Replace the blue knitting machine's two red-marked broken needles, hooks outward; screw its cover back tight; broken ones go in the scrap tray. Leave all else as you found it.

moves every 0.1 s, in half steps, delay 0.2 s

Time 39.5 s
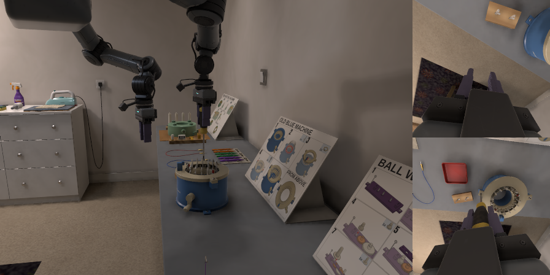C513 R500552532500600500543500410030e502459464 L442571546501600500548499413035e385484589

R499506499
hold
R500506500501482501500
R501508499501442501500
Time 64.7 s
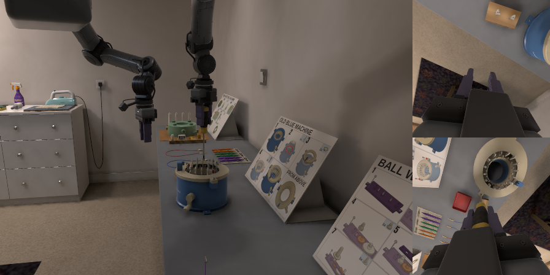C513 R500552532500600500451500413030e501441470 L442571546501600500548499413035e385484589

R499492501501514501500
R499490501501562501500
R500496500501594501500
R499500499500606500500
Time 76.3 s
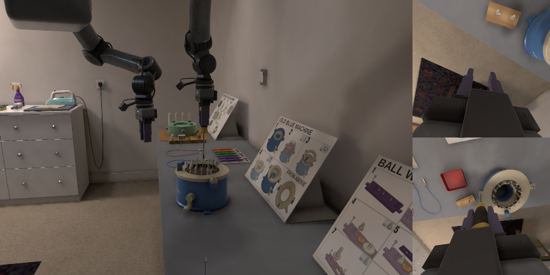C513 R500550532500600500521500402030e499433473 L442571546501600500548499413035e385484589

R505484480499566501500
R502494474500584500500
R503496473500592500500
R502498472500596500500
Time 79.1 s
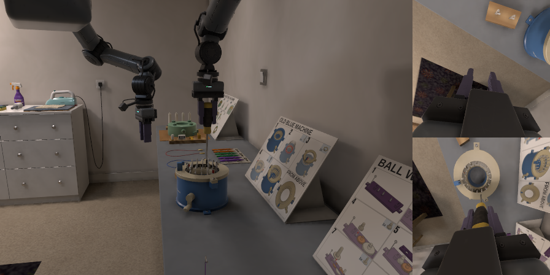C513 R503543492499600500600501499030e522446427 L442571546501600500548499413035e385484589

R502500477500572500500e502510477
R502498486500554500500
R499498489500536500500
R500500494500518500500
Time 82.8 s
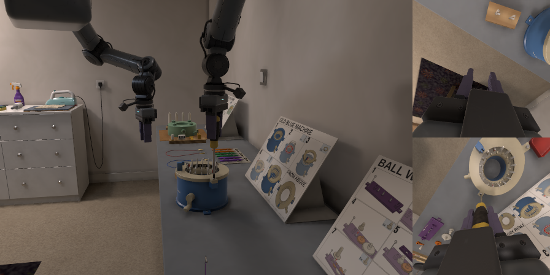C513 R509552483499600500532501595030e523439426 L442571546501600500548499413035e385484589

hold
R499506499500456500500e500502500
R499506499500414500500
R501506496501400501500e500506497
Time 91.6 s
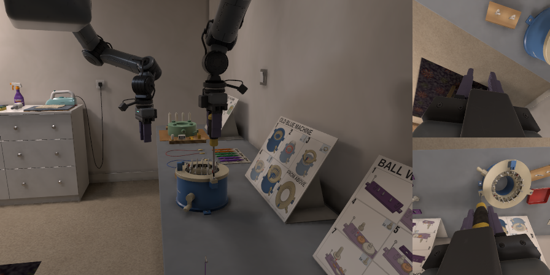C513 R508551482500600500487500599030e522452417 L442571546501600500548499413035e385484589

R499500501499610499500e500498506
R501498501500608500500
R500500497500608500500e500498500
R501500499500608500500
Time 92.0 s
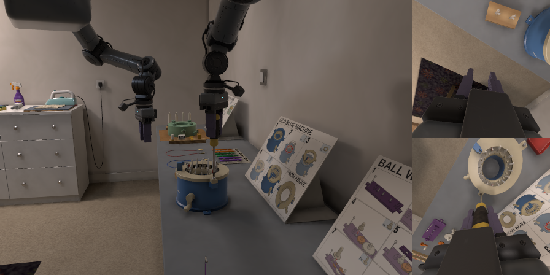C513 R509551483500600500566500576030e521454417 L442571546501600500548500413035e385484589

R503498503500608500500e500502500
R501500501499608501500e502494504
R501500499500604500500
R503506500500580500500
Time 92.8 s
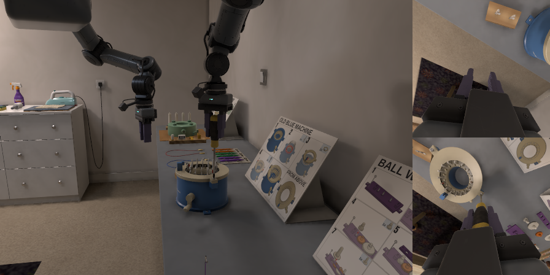C513 R509552483500600500588500452030e521456417 L442571546501600500548500413035e385484589

hold
R497504500501454499500
R497504500501408499500
R499504501500392500500e505478510
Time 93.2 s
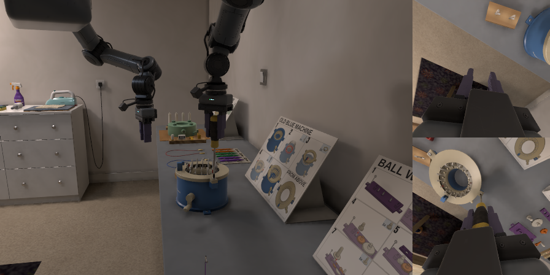C513 R509552483499600500589500455030e521455417 L442571546501600500548499413035e385484589

R499504501500392500500
R499504501500392500500
R497504500500392500500e503476511
R497504497503392500500
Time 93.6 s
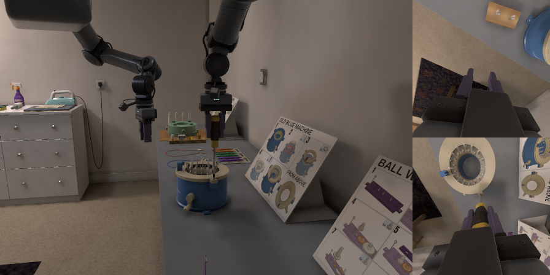C513 R509552483500600499595501533030e522451419 L442571546501600500548499413035e385484589

R498504496503392500500
R499504499500392500500e502476515
R497504500499392499500
R499504499500392500500
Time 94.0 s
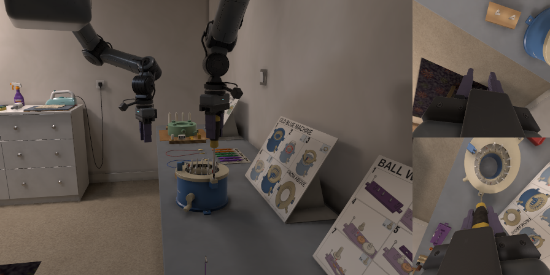C513 R509552483499600500541500591030e523445421 L442571546501600500548499413035e385484589

R497504497501392499500e501472514
R497504497501392499500
R500504497500394500500
R500504497500392500500e500494500
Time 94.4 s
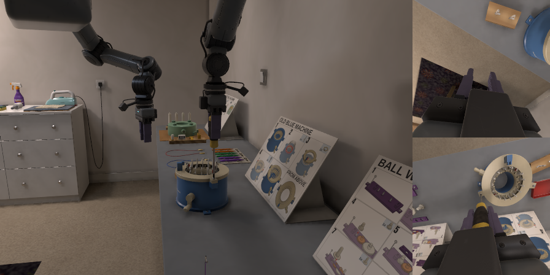C513 R508552483500600500461500592030e523439425 L442571546501600500548499413035e385484589

R501504499500392500500
R501506499500392500500e500502497
R501506499500392500500
R500506497501394499500e500504497
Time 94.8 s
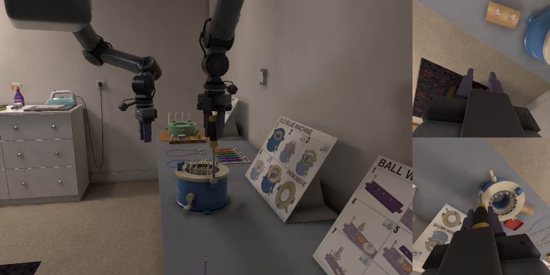C513 R509552482499600500406499534030e523438426 L442571546501600500548499413035e385484589

R500506497501394499500e500508497
R503506500500392500500e500508497
R503506500500392500500
R500506500501392499500e500502500
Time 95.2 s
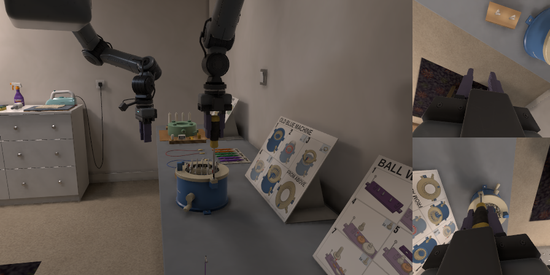C513 R509552482500600500411500455030e523438425 L442571546501600500548499413035e385484589

R500504500501402499500
R501498501500454500500
R501492501500514500500
R501490499500564500500
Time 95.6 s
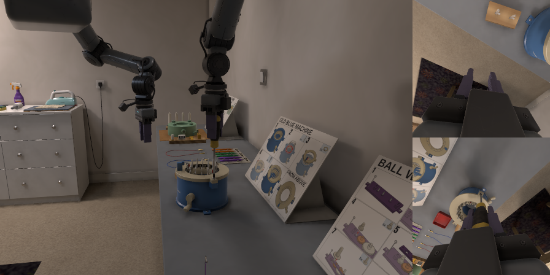C513 R509552482500600500462500407030e523436426 L442571546501600500548499413035e385485589

R500496497500594500500
R499500499500606500500
R500500500500608500500
R499500501499608499500
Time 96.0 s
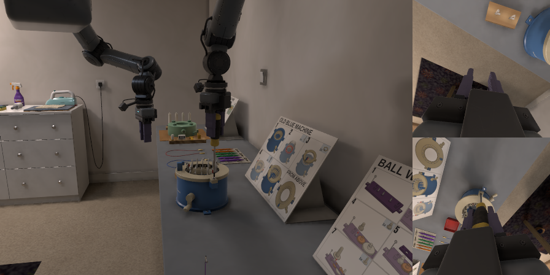C513 R509551482499600500420499440030e523441422 L442571546501600500548499413035e385485589

R496500502499608499500
R497500500500608500500e498520487
R500500500500608500500
R501500501500608500500e498510496
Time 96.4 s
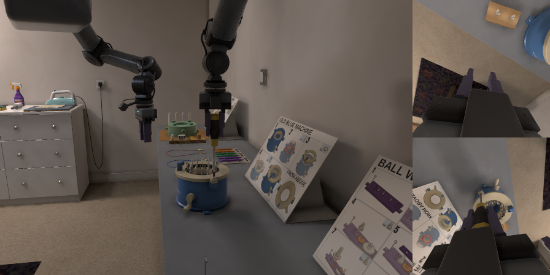C513 R508551482499600500402500519030e523446419 L442571546501600500548500413035e385484589

R497500500500608500500
R500498503499608499500
R499500501499608499500
R500500503500608500500
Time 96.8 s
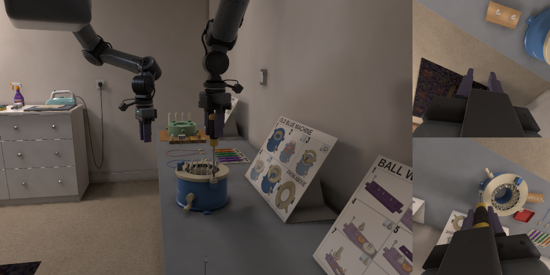C513 R508551482499600500448500585030e522450418 L442571546501600500548499413035e385484589

R500500500500608500500e497516494
R500500500500608500500e500498503
R500500503500608500500e500498503
R501498501500610500500e499504501
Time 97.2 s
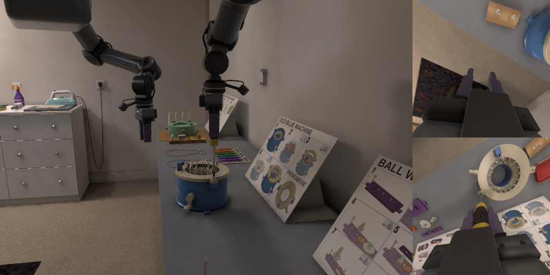C513 R508551483500600500529500596030e522453417 L442571546501600500548499413035e385484589

R500500500500610500500e500498503
R501500501500608500500
R501500501500608500500e501494501
R500500497500608500500
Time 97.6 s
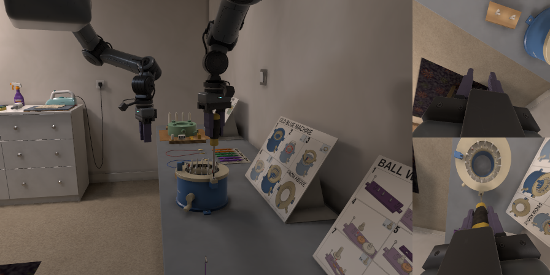C513 R509551483500600500591500542030e521454417 L442571546501600500548499413035e385484589

R503498500500602500500e498508496
R500508500499578501500
R501512501500550500500
R501510499500524500500
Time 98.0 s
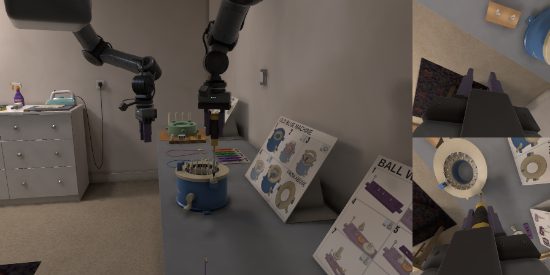C513 R509551483500600500594500466030e521455417 L442571546501600500548499413035e385484589

hold
hold
hold
R499504501500454500500
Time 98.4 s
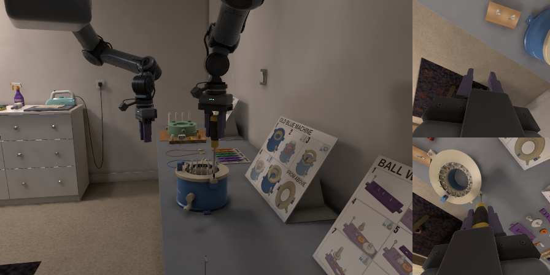C513 R509552483499600500587500451030e521456416 L442571546501600500548499413035e385484589

R499504501500408500500e505482507
R496504499501394499500
R497504497503392500500
R497504500500392500500e505476510
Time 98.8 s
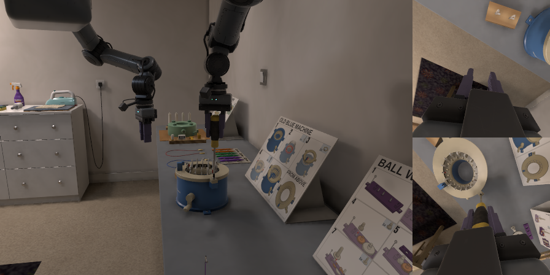C513 R509552483500600500600500503030e521453418 L442571546501600500548499413035e385484589

R497504500500392500500
R497504500500392500500
R497504500500390500500e503476508
R499504499500390500500
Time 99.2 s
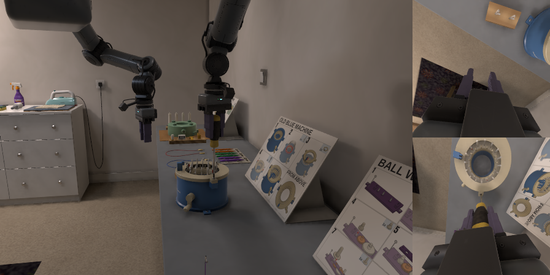C513 R509552483500600500567501574030e522448420 L442571546501600500548499413035e385484589

R499504499500392500500e502472513
R500504494503392500500
R500504494503392500500
R498506496501392499500e499476518
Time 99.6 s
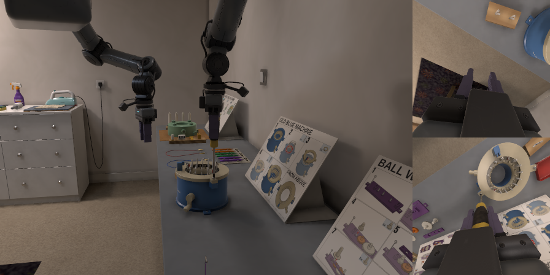C513 R509552483499600500491500600030e523442422 L442571546501600500548499413035e385484589

R500506500499392499500
R500506500499392499500e499490510
R500506497501392499500
R501506496503392500500e500502497
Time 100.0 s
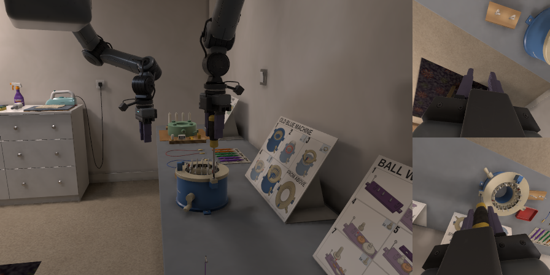C513 R509552483499600499421500562030e523438426 L442571546501600500548500413035e385484589

R500506497501392499500e500504497
R501506499501392499500e500508497
R503506500500390500500
R501506501500390500500e500504497
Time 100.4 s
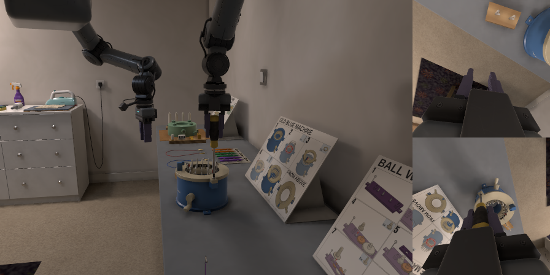C513 R509552482500600500401500485030e523438425 L442571546501600500548499413035e385484589

R500506500501392499500
R501506499503392500500e500506497
R503504500501402501500
R500498500501454499500
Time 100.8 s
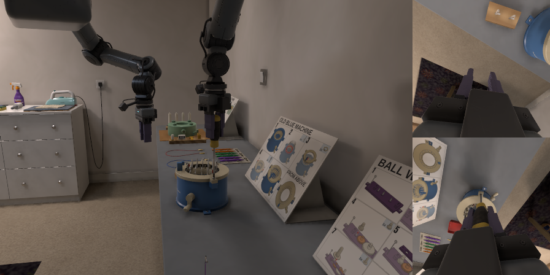C513 R509552482499600499444499417030e523437426 L442571546501600500548499413035e385484589

R499492499501514499500
R500490500500562500500
R500496500500592500500
R499500499500606500500
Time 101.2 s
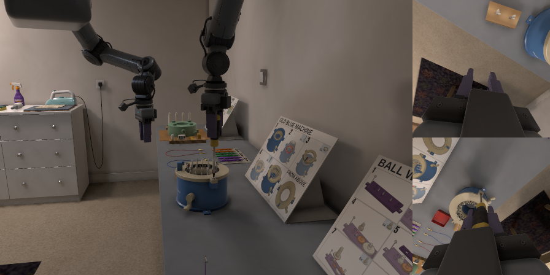C513 R509551482500600500442500419030e523438424 L442571546501600500548499413035e385484589

R497500497500608500500
R500500500500608500500
R499500501500608500500
R499500501500608500500
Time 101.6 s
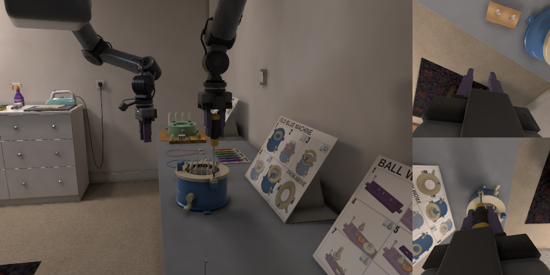C513 R509551482500600500401500488030e523444420 L442571546501600500548499413035e385484589

R500500500500608500500e499514499
R499500499500608500500
R499498501500608500500e498514496
R500500503499608501500
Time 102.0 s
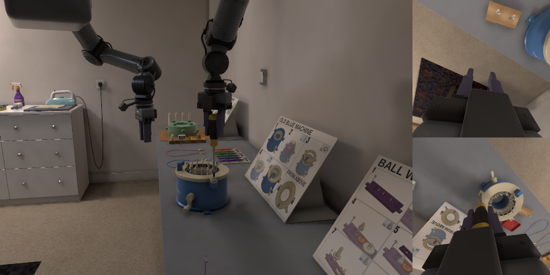C513 R508551482500600500424500565030e522448418 L442571546501600500548499412035e385484589

R502500504499608501500
R500500503499608499500
R499500501499608499500e497512497
R500500500500608500500e500496503
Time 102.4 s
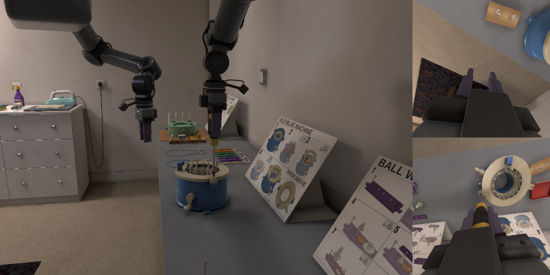C513 R509551483500600500498500600030e522453417 L442571546501600500548499413035e385484589

R501500501500608500500
R500500500500608500500e500502500
R500500500500608500500e501494501
R503498503500608500500e500498503
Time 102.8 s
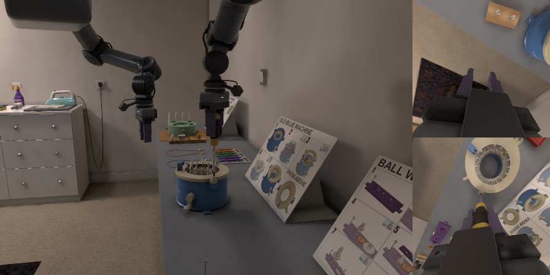C513 R508551483500600500573500568030e521453417 L442571546501600500548500413035e385484589

R500500500500608500500e500498503
R500500500500608500500
R501500499500604500500e500500500
R503508500499580501500e502492504
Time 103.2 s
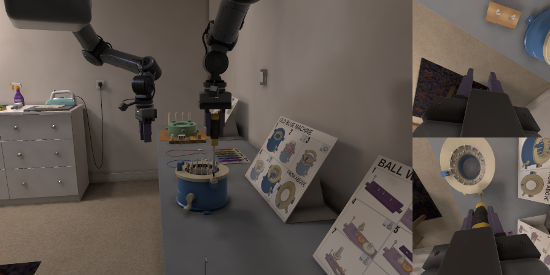C513 R509551483500600500600500492030e521454417 L442571546501600500548499413035e385484589

R501510501500548500500e500500503
R500508500500524500500e499506501
R500504500e500502497
hold
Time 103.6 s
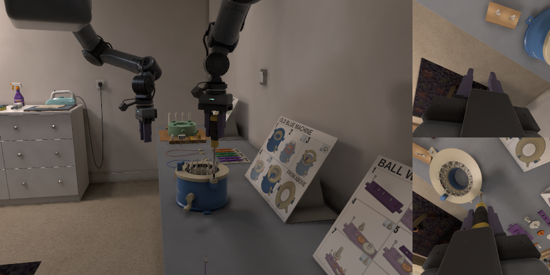C513 R509552483500600500587500451030e521453418 L442571546501600500548499413035e385484589

hold
hold
R499504501500454500500
R499504501500408500500
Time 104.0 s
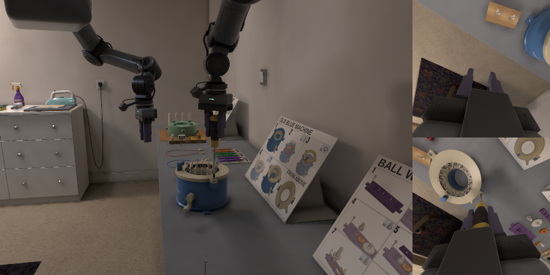C513 R509552483500600500587500451030e521453418 L442571546501600500548499413035e385484589

R499504499503394500500e503478508
R497504497503392500500
R497504500500392500500
R497504500500392500500
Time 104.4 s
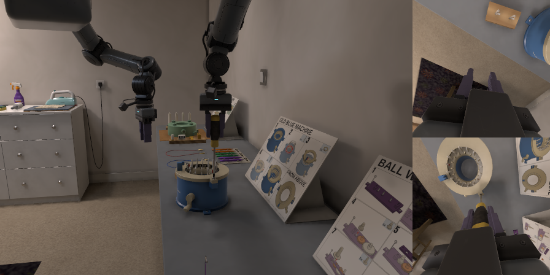C513 R509552483500600500597500523030e522449419 L442571546501600500548499413035e385484589

R497504500500392500500e502476515
R497504497501392499500
R499504499500390500500e501474517
R499504499500392500500
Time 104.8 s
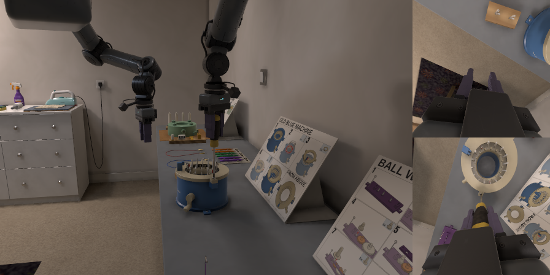C513 R509552483500600500550500587030e523444422 L442571546501600500548499413035e385484589

R499504499500392500500
R498504496501392499500e499474513
R498504496501392499500e499490507
R501506499500392500500e500498500
